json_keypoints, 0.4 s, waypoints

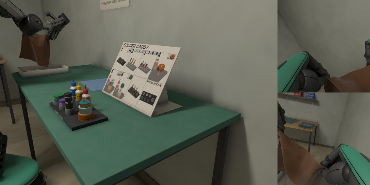R 550 -153 274, -13 54 -83, 74 61 29, 0, tips 15 43 124, 21 51 126, 3 47 125, -13 47 122, -27 49 110. L 473 -22 351, 54 -9 -84, -83 -21 -51, 0, tips 11 -44 123, 21 -49 125, 4 -51 127, -12 -47 122, -28 -49 109. Base. Camera -794 -1180 334, 93 22 -30, 24 -97 0
{"right": {"points": [565.3, -218.5, 373.8, 542.8, -159.4, 271.3, 557.6, -147.2, 277.1], "thumb": [14.6, 43.4, 124.0], "index": [21.3, 51.4, 125.9], "middle": [2.5, 46.7, 125.2], "ring": [-12.8, 47.0, 121.9], "little": [-27.2, 48.6, 109.6]}, "left": {"points": [408.5, -10.7, 451.4, 464.8, -23.7, 345.8, 481.5, -19.5, 356.0], "thumb": [11.3, -44.5, 123.3], "index": [21.2, -49.3, 125.4], "middle": [4.0, -50.6, 127.3], "ring": [-12.3, -47.2, 121.9], "little": [-28.0, -49.3, 109.1]}, "base": [0.0, 0.0, 0.000]}

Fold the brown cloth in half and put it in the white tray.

{"right": {"points": [563.3, -220.4, 396.3, 559.4, -169.4, 287.3, 572.9, -156.6, 294.7], "thumb": [19.5, 77.4, 105.1], "index": [18.9, 29.0, 114.9], "middle": [4.7, 36.6, 119.3], "ring": [-12.8, 47.5, 121.9], "little": [-27.1, 49.4, 109.5]}, "left": {"points": [401.4, -27.6, 439.6, 455.1, -30.4, 331.8, 471.5, -23.7, 341.7], "thumb": [19.4, -76.3, 106.0], "index": [18.8, -28.8, 115.1], "middle": [5.0, -36.8, 119.2], "little": [-27.9, -49.6, 109.1]}}
